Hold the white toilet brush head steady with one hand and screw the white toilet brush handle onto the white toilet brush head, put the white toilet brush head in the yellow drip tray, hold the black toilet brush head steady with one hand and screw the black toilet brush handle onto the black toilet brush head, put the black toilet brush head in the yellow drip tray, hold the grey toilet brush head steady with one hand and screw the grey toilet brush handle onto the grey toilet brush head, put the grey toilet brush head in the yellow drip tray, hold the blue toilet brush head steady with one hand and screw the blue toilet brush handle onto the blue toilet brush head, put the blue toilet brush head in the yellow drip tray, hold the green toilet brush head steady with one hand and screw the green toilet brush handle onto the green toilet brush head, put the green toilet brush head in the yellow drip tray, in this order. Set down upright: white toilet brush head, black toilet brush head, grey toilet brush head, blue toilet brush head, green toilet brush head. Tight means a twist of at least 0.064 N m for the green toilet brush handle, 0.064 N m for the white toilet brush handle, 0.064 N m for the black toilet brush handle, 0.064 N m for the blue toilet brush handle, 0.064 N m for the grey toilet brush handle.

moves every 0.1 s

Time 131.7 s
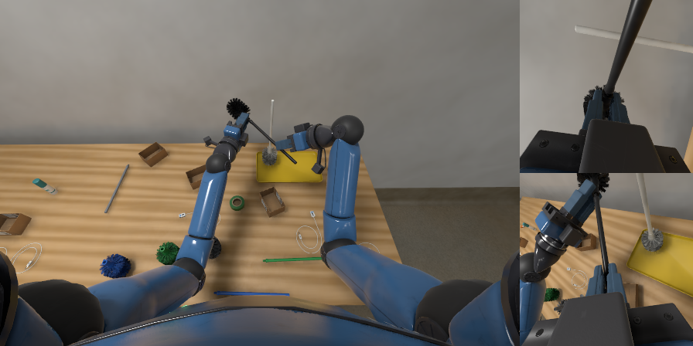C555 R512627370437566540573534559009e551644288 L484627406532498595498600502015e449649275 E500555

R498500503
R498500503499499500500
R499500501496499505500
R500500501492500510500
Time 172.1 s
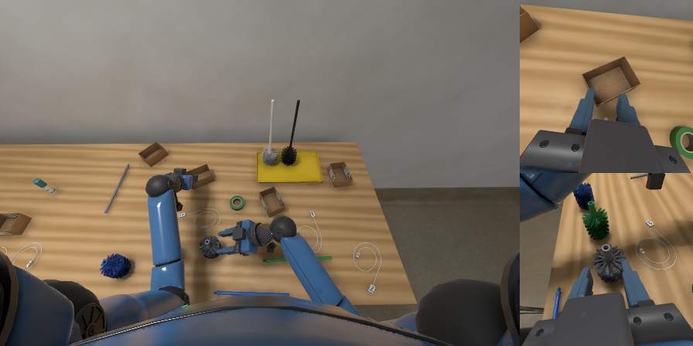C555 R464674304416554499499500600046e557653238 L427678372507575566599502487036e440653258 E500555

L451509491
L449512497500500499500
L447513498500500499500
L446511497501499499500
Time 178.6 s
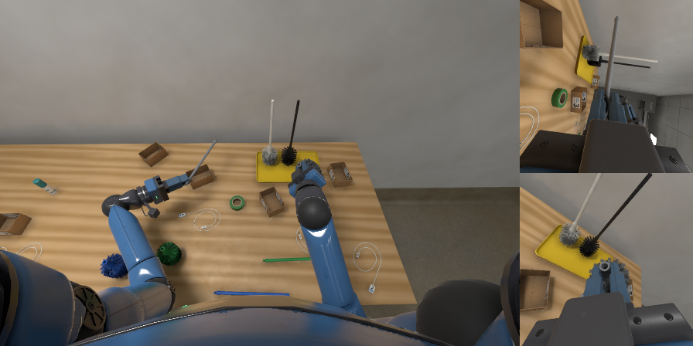C555 R532636355506544589568433528015e554653240 L432658358583513554515401500009e432651263 E500555

R549503527518518485500 L556485497483518476500
R542505525519513481500 L555485495481519477500
R532508522518507478500 L553485491480520478500
R516517519514498475500 L551484488479521480500
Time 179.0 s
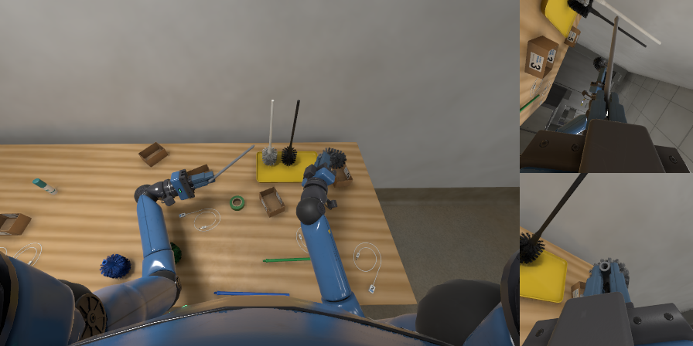C555 R553638368536509593548413489015e553653239 L460651355596489524481407533009e435651267 E500555

R501527517509492475500 L548484487478522481500
R492532512503490480500 L543486487479521484500
R490530507499490486500 L539488489481519487500
R493521503498493492500 L535492494486514491500
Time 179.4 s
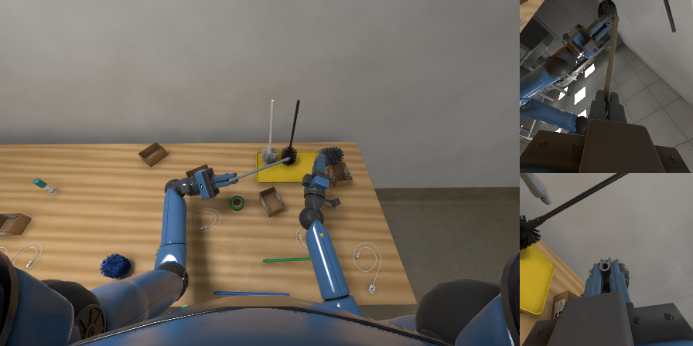C555 R552650374524492597522403487015e553653238 L480644349595469500477429567009e439650272 E500555

R496510501498497497500 L530496499492509494500
R499503500 L523500503496504497500
L518502505
L512501505
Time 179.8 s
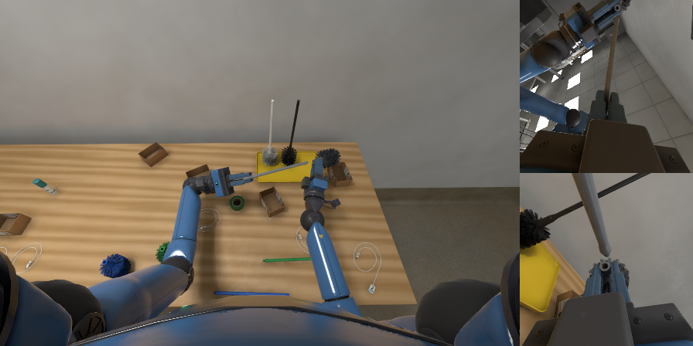C555 R551653374521493598520403489015e553653238 L491644350593463495479436574009e441649275 E500555

L507501503
hold
hold
hold
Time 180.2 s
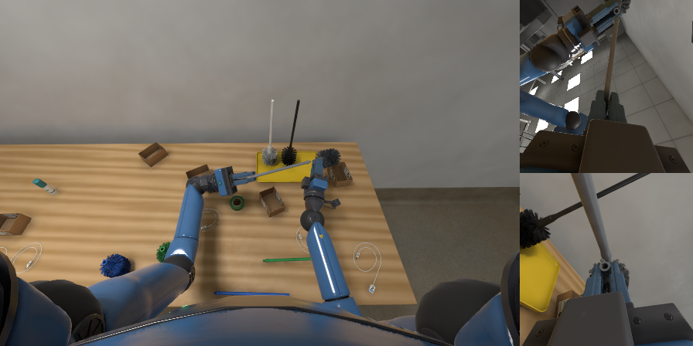C555 R551653374521493598519403489015e553653238 L493644351593464495479436574009e442649276 E500555

L500501501499501501500
L501503502
L504503502
L506501502
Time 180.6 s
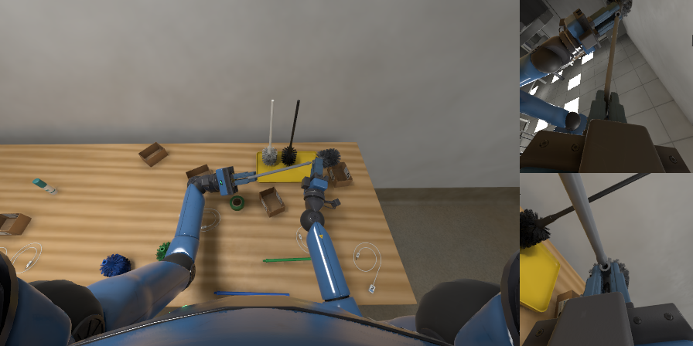C555 R551653374521493598519403489015e553653238 L494645352593464494480436575009e442648277 E500555

L505500502
L504500502
L503500501
L503500501
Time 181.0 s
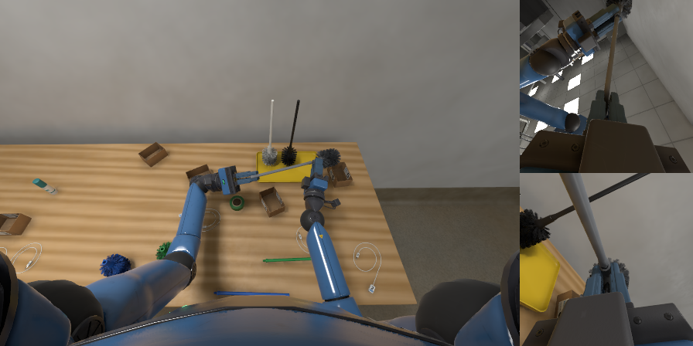C555 R551653374521493598519403489015e553653238 L496646353593464494480436575009e443648278 E500555

L503500501
L503500501501500501500
L502500501506501503500
L501500501512502505500
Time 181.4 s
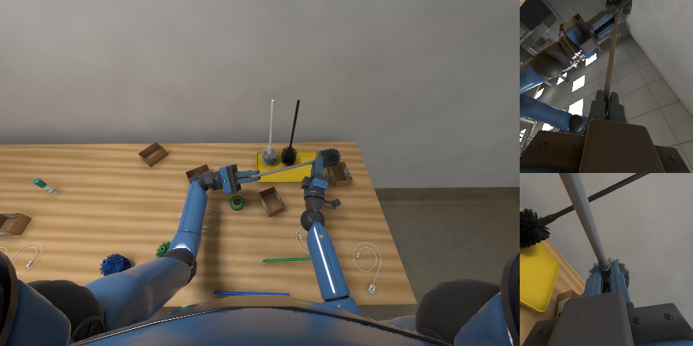C555 R551653374521493598519403489015e553653238 L497646353594467491483431570009e443647280 E500555

L501499501517502507500
L501499501521503509500
L501499501523504510500
L501499501524504510500
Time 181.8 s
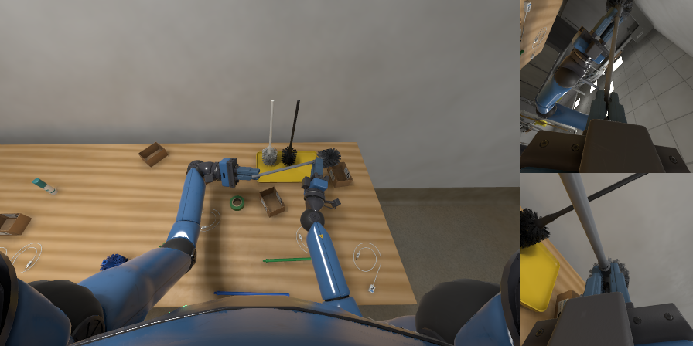C555 R551653374521493597519403489015e553653238 L497645354597485478497411545009e442644286 E500555

L501498500524503509500
L501498500524503509500
L501498500524504510500
L501498500523504510500
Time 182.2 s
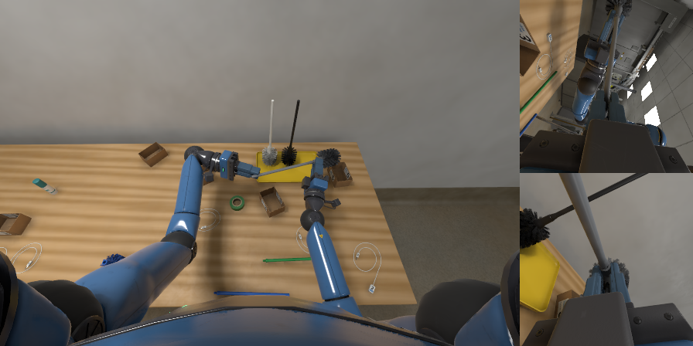C555 R551653374521493597520403489015e553653238 L497645354596509472512401510009e442642290 E500555

L501498500523503509500
L501498500524503509500
L501498500524504509500
L501498500524504509500
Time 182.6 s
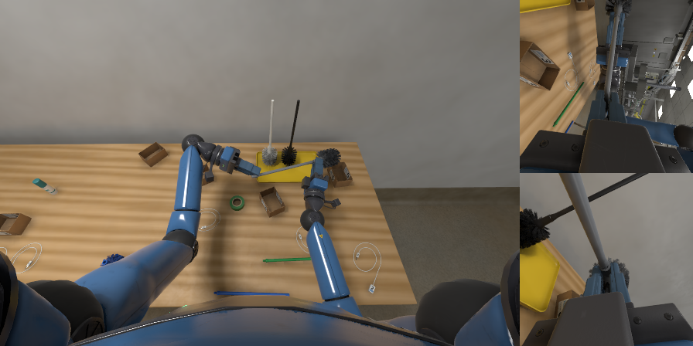C555 R551653374521493597520403489015e553653238 L497644354591532474525407474009e443642291 E500555

L502499499524504509500
L502499499523503509500
L501498499523503509500
L502498499524504509500
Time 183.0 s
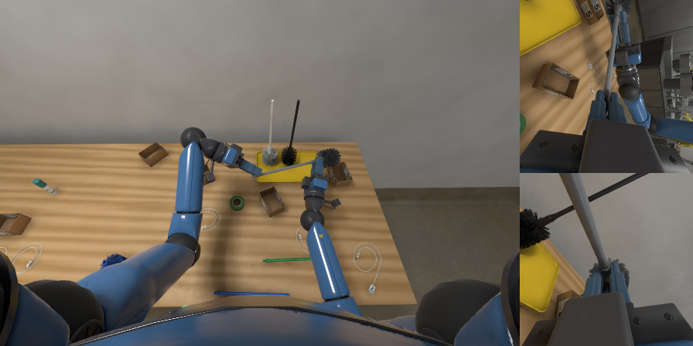C555 R551653374521493597520403489015e553653238 L497644354585550483535423446009e445643289 E500555

L502499499524504509500
L502499499523504509500
L502499498523504509500
L502499498524503509500
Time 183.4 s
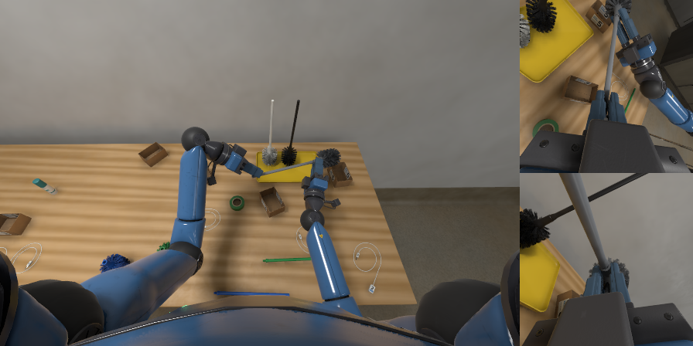C555 R551653374521493598520403489015e553653238 L497643353574567502540458419009e447645285 E500555

L502499498524504509500
L501499499524504509500
L501500498524504509500
L502500498523504509500
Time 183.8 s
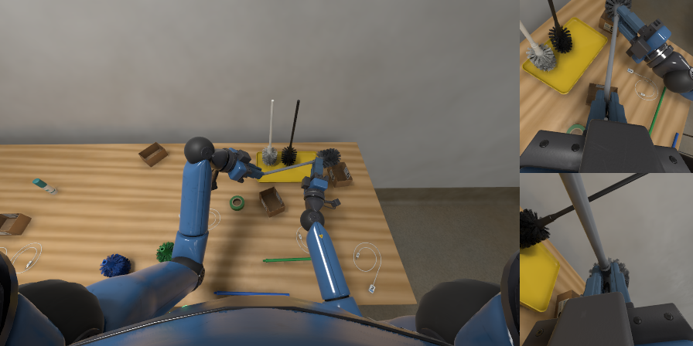C555 R551653374521493597520403489015e553653238 L497643353566572521539491408009e448648277 E500555

L502500498523504509500
L502500499523504509500
L501500499519503507500
L501500499515503505500
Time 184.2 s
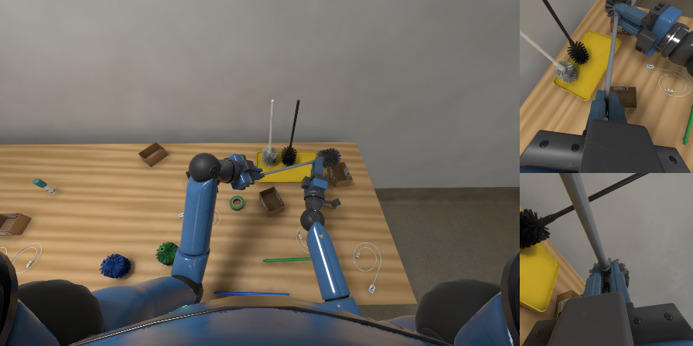C555 R551653374521493598520403489015e553653239 L498643352557570543533529410009e448651267 E500555

L501500499509502503500
hold
hold
L501500500500501499521
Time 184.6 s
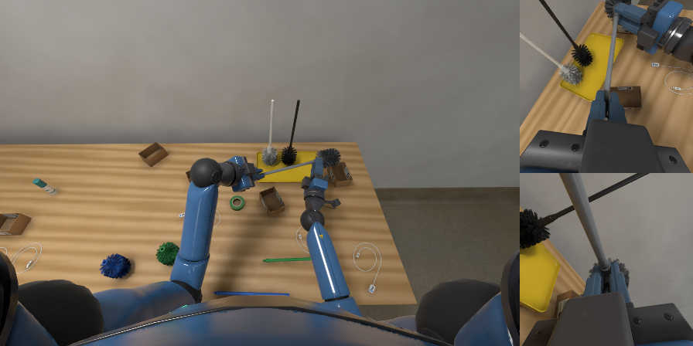C555 R551653374521493598520403489015e553653238 L498643352556569546531534411009e448652264 E500555

hold
hold
hold
hold
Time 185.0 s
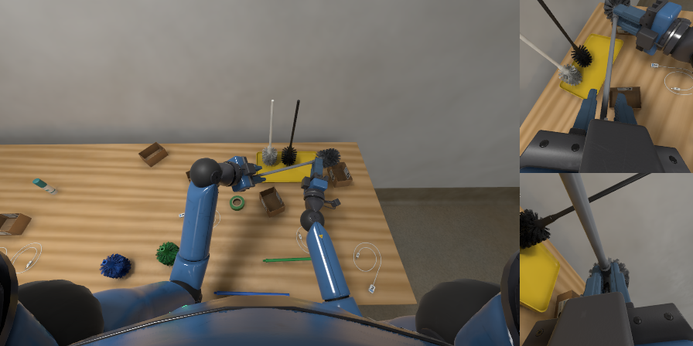C555 R551653374521493598519402489015e553653238 L498643352557568546531534411030e448652264 E500555

hold
L500500500497499498500
L499500501482497489500
L497500501467495479500
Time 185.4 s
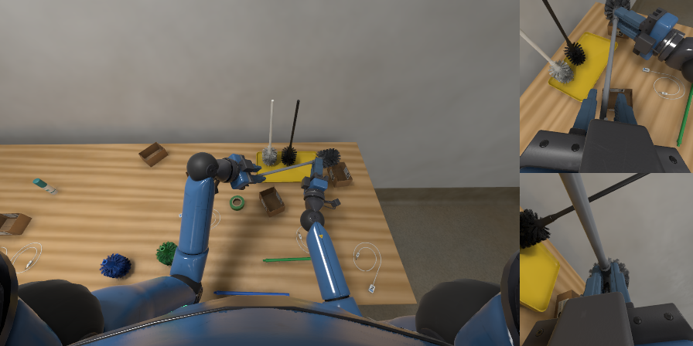C555 R551653374521493598519403489015e553653239 L498643352564569535537513408030e448651267 E500555

L496500502461494474500
L497501502460492474500
L498500501460490475500
L499500500460489475500
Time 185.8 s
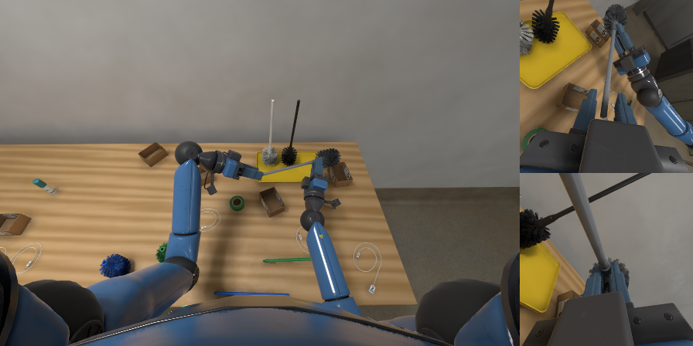C555 R551653374521493598519402489015e553653238 L497644353584554509540451423030e445648276 E500555

R500499499 L499501499460487476500
L499501499460486477500
L500501499459485479500
L500501500458484481500
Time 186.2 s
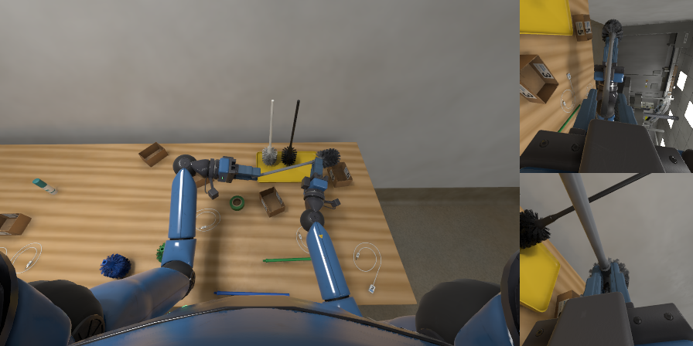C555 R551653374521493598519402489015e553653238 L496644353598521505522403486030e442650273 E500555

L500501499458484482500
L501501499458484483500
L501500499457484485500
L501500499456485487500
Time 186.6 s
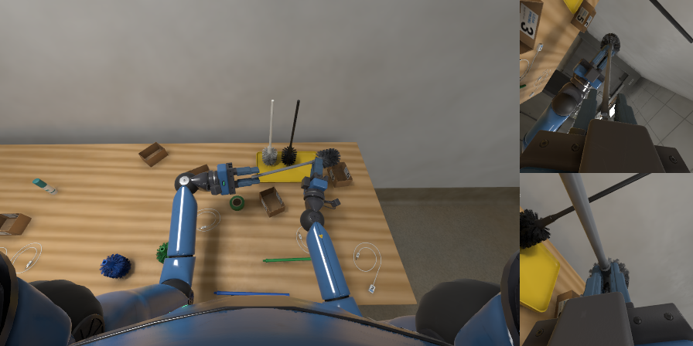C555 R551653374521493598519403489015e553653238 L497645353598505521493415552030e443652262 E500555

L501500499456486488500
L501500499455487489500
L501500500454488490500
L501499500454489490500
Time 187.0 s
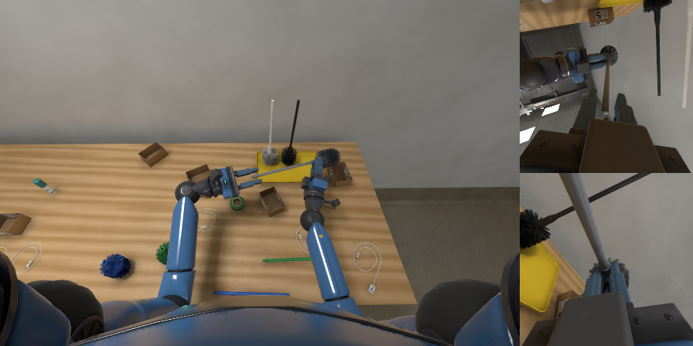C555 R551653374521493598519403489015e553653238 L497645352593510536469471590030e443653253 E500555

L501499499454491488500
L501500500455493485500
L500500500455494484500
L500500500456494483500
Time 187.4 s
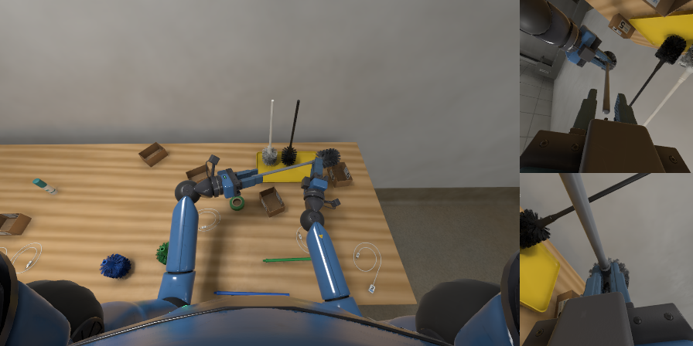C555 R551653374521493598519403489015e553653238 L497645352592515537461542582030e443653252 E500555

L500499500457493483500
L500500500460494484500
L500500500476496490500
hold
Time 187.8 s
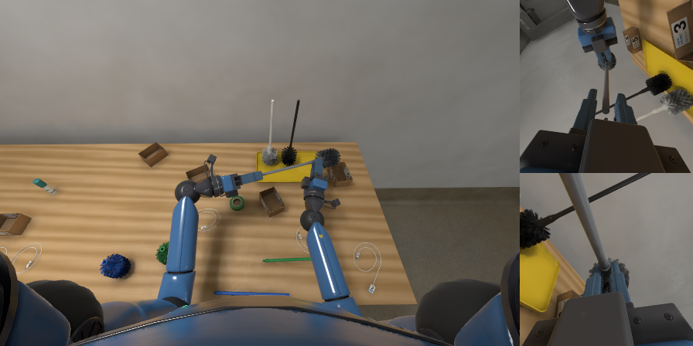C555 R551653374521493598519403489015e553653238 L497645352592514537467580550030e443653252 E500555

L500499500499500500500
hold
hold
L500500499500500500470
hold
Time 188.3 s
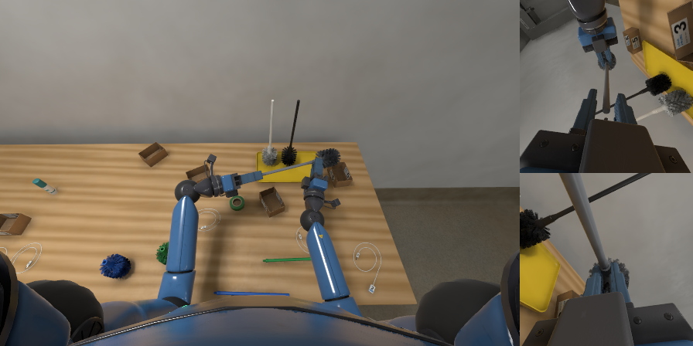C555 R551653374521493598519403489015e553653238 L497644352592515537467580550030e443653252 E500555

hold
hold
hold
hold
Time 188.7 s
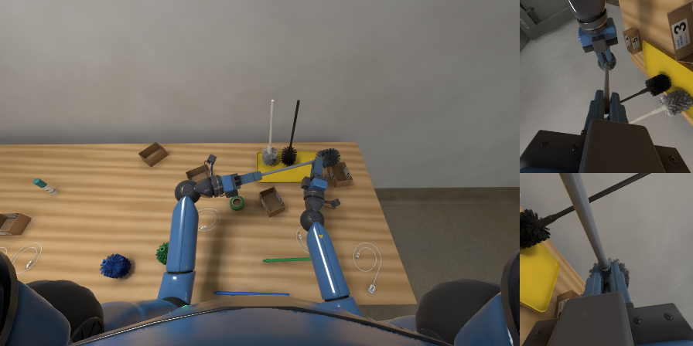C555 R551653374521493598519403489015e553653238 L497644352592515537467580550011e443653252 E500555

hold
hold
L500500500504500501500
L500500500523503509500
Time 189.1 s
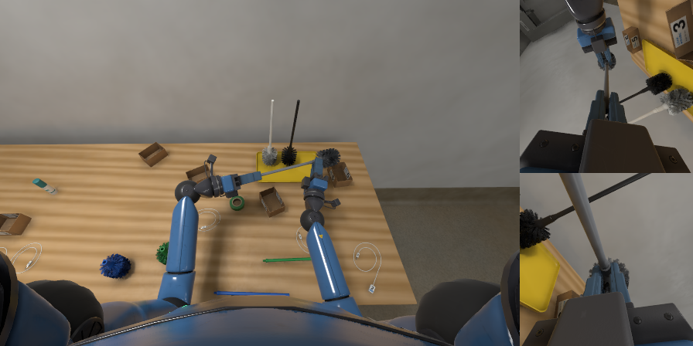C555 R551653374521493598519402489015e553653238 L497645352592514537466576556009e443653252 E500555

L500499500543507517500
L500499500552508521500
L500499500554509521500
L500500500553509521500
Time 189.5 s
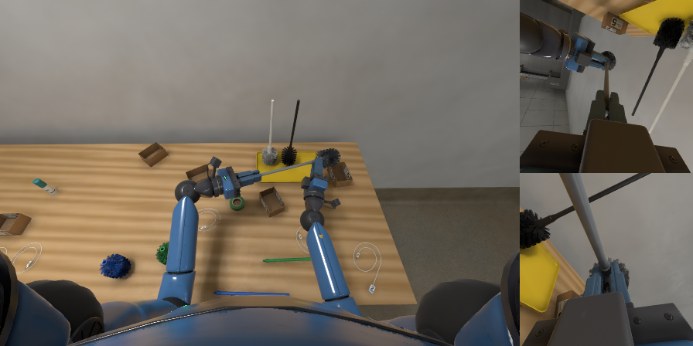C555 R551653374521493598519403489015e553653238 L497645352592515537462501593009e443653252 E500555

L500499500553509521500
R500500500500499500500 L500499499553509521500
L500500499553509521500
L500500499554509521500
